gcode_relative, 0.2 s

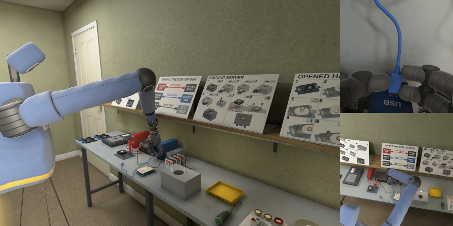R 813 35 37, 6 2 -100, -35 94 0, 11, tips 0 -19 158, 15 15 159, -15 14 160. Base. Camera 244 -1241 621, 47 86 -18, 88 -48 -3

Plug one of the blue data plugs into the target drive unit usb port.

G91 G1 X5.6 Y1.0 Z0.7 A0.0 B0.0 C0.0 S0.0
M100 (thumb) 0.0 2.0 -0.8
M100 (index) 0.0 -1.2 -0.6
M100 (middle) 0.0 -1.4 -0.8
